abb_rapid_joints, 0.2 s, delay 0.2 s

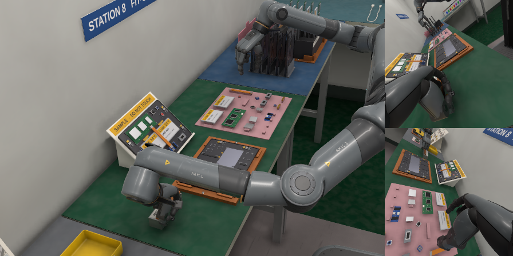R joints 18 66 -3 114 85 -77 -16, 546 -308 146, 0 0 -100, 68 74 0, 39, tips 17 8 124, 27 84 125, 6 44 75, -13 40 67. L joints 39 54 -15 63 94 -97 -85, 583 412 28, 1 -1 -100, -5 100 -2, 0, tips 17 -35 108, 25 -57 109, 6 -44 68, -13 -41 61. Torso joints 587. Base. Camera 184 1219 869, 31 -79 -53, -94 -34 -5
T_ROB_R: MoveAbsJ [18.0,66.2,-2.6,113.8,85.4,-76.9,-16.4], vmax, fine, tool0;
T_ROB_R: g_MoveTo 39.4;
T_ROB_R: Set_thumb [17.2,8.0,123.5];
T_ROB_R: Set_index [26.9,83.9,125.3];
T_ROB_R: Set_middle [5.6,44.0,75.1];
T_ROB_R: Set_ring [-13.1,40.2,67.2];
T_ROB_L: MoveAbsJ [38.5,54.0,-14.9,62.5,93.8,-97.1,-84.5], vmax, fine, tool0;
T_ROB_L: g_MoveTo 0.0;
T_ROB_L: Set_thumb [16.9,-34.6,107.9];
T_ROB_L: Set_index [24.8,-56.5,109.4];
T_ROB_L: Set_middle [5.6,-43.5,68.5];
T_ROB_L: Set_ring [-13.3,-40.9,60.6];
Set_torso [587.2];
Set_base [0.0,0.0,0.0];

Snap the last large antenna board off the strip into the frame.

T_ROB_R: MoveAbsJ [17.9,66.2,-2.5,113.8,85.4,-76.9,-16.4], vmax, fine, tool0;
T_ROB_R: Set_thumb [17.0,7.6,123.1];
T_ROB_R: Set_index [26.9,84.6,125.3];
T_ROB_R: Set_middle [5.6,44.0,75.5];
T_ROB_R: Set_ring [-13.1,40.3,67.2];
T_ROB_L: MoveAbsJ [38.5,54.2,-14.7,62.9,93.9,-97.3,-84.2], vmax, fine, tool0;
T_ROB_L: Set_thumb [20.4,-53.2,98.0];
T_ROB_L: Set_index [23.8,-40.4,98.4];
T_ROB_L: Set_middle [5.6,-44.3,65.2];
T_ROB_L: Set_ring [-13.4,-42.2,57.6];
